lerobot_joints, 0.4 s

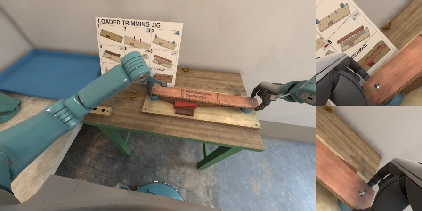R joints 90 69 -93 107 53 -53 52, 555 -348 64, 0 0 -100, 100 -1 0, 33, tips 15 13 124, 15 78 125, 6 45 63. L joints 57 24 -50 108 22 -94 53, 556 109 68, 1 -1 -100, -100 0 -1, 33, tips 15 -13 124, 15 -78 125, 6 -45 63. Torso joints 234. Base. Camera 169 12 489, 57 10 -82, 17 -99 0
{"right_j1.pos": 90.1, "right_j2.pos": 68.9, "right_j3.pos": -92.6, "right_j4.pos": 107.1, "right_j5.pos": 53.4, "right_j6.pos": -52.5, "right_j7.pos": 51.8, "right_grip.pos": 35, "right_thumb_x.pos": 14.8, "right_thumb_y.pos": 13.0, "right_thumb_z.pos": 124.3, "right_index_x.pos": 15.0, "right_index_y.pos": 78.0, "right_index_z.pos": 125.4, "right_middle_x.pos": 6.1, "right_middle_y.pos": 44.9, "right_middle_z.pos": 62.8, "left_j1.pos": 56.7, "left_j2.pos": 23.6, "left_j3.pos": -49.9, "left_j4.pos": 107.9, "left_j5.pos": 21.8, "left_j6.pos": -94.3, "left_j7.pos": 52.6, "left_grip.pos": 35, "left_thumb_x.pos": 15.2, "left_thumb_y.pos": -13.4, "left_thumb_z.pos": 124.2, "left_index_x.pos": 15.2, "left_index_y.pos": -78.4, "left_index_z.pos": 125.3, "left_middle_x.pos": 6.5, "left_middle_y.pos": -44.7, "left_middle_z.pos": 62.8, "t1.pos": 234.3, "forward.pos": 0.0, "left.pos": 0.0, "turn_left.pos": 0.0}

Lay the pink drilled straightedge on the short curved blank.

{"right_j1.pos": 89.9, "right_j2.pos": 68.8, "right_j3.pos": -92.6, "right_j4.pos": 107.1, "right_j5.pos": 53.2, "right_j6.pos": -52.4, "right_j7.pos": 51.9, "right_grip.pos": 19, "right_thumb_x.pos": 16.0, "right_thumb_y.pos": 33.7, "right_thumb_z.pos": 121.4, "right_index_x.pos": 17.1, "right_index_y.pos": 58.3, "right_index_z.pos": 121.6, "right_middle_x.pos": 6.1, "right_middle_y.pos": 44.9, "right_middle_z.pos": 62.7, "left_j1.pos": 56.3, "left_j2.pos": 23.7, "left_j3.pos": -50.1, "left_j4.pos": 107.7, "left_j5.pos": 21.6, "left_j6.pos": -94.0, "left_j7.pos": 52.6, "left_grip.pos": 18, "left_thumb_x.pos": 16.5, "left_thumb_y.pos": -33.0, "left_thumb_z.pos": 121.1, "left_index_x.pos": 17.1, "left_index_y.pos": -59.4, "left_index_z.pos": 122.2, "left_middle_x.pos": 6.5, "left_middle_y.pos": -44.7, "left_middle_z.pos": 62.7, "t1.pos": 233.8, "forward.pos": 0.1, "left.pos": -0.1, "turn_left.pos": 0.0}
